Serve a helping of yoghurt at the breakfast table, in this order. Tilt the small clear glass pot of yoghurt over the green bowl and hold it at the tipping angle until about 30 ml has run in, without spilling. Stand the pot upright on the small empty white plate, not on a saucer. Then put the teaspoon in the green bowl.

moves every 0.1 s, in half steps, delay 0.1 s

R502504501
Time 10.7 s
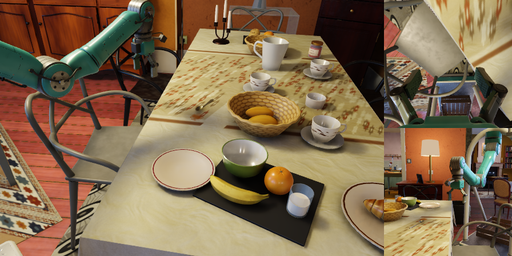C532 R453614528500600500572500431096

R505504495
R512504487502504499500
R524504473505508497500
R536504460506510493500
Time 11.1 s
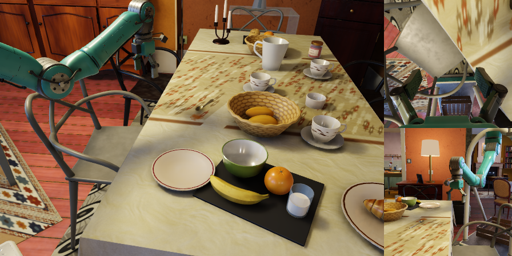C532 R455614526501600501571500430096

R547504444509514490500
R559504431511518489500
R565506425510518486500
R566506421510520486500
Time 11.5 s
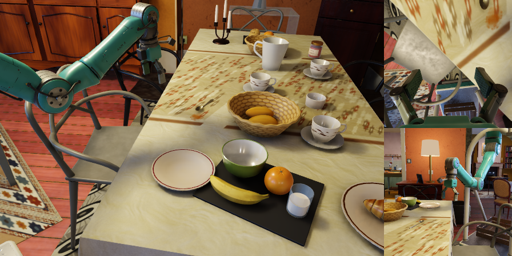C532 R465614513509599508563500422096

R566506419510520486500
R568504419509520484500
R566504421508522486500
R566504419506522485474
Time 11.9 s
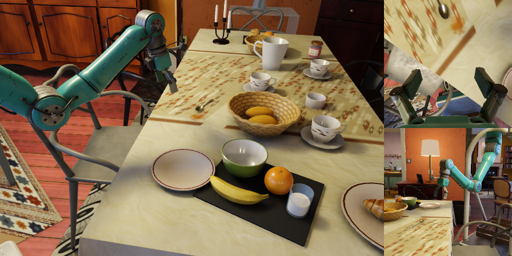C532 R479614496522597513550500413096

R569504417506520487500
R569506417505520489500
R569506417503520488500
R567506417501522488500
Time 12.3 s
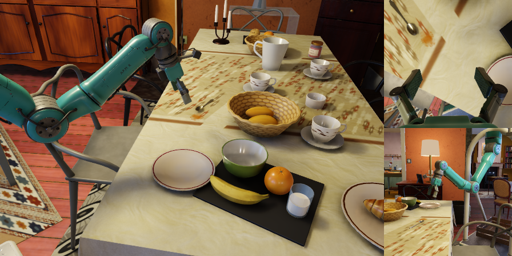C532 R494614477533594513536501407094

R567506417503522490500
R567506417502522492500
R567504417500520494500
R567504417499520496500
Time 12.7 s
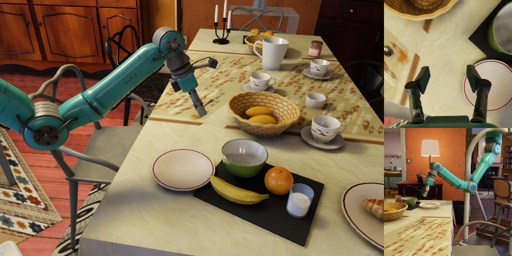C532 R509615457541591508519500402070

R567506417501522496500
R569506417501522496500
R567504417499520498500
R567504417499520498500
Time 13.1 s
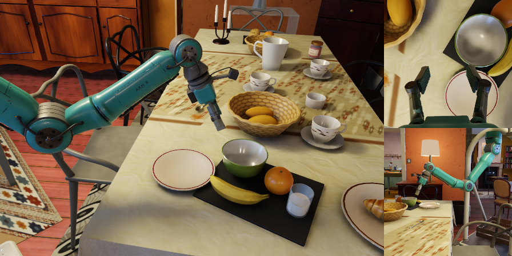C532 R522615441544590503505501400070

R567504417499522498500
R567506417499522498500
R567506415500520500500
R567506415500520500500
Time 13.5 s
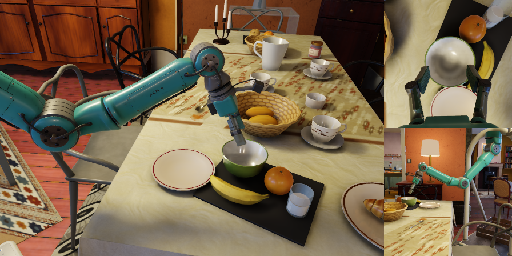C532 R536615422544589495489500401070

R567506417499522498500
R566506419499522498500
R566512419499522498500
R566518421499524496500
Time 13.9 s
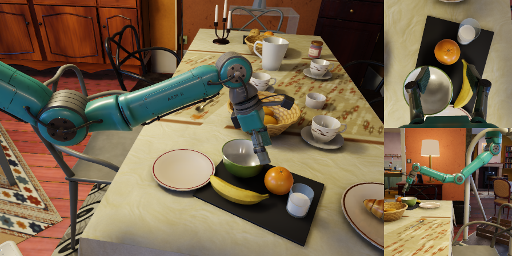C532 R550616404544589488473500404070

R557526437497524495500
R544532452497522495500
R530534473497516495500
R518528486499510496500
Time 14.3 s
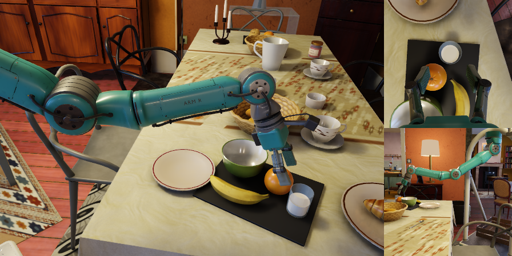C532 R561621391543588479457500410070

R509518498499506498500
R506510500
hold
hold
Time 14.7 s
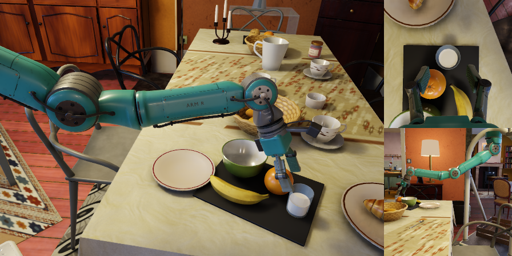C532 R562623390544587477454500411070

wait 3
R506508502
R506510502
R506508502
hold
